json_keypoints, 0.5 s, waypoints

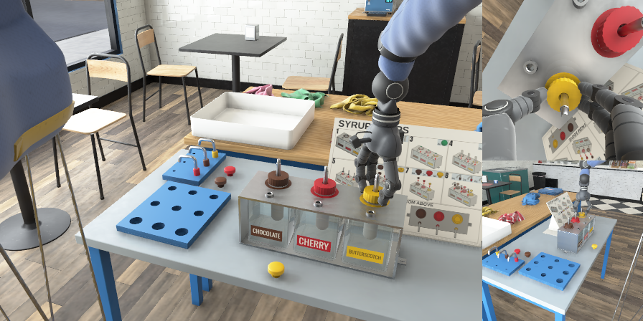R 506 -729 178, 0 0 -100, 89 47 0, 47, tips 0 -35 176, 15 34 178, -15 34 178. Base. Camera -485 -648 727, 87 23 -44, 24 -97 -2
{"arm": {"points": [506.7, -729.6, 297.6, 476.9, -744.7, 177.7, 535.8, -713.8, 177.6], "thumb": [0.0, -35.0, 176.1], "index": [15.2, 33.7, 177.8], "middle": [-15.2, 34.4, 178.0]}, "base": [0.0, 0.0, 0.000]}

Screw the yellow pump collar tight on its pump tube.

{"arm": {"points": [507.3, -727.1, 297.5, 483.7, -715.5, 177.6, 530.1, -739.0, 177.4], "thumb": [0.0, -16.3, 170.8], "index": [15.2, 19.0, 174.3], "middle": [-15.2, 18.3, 174.1]}}
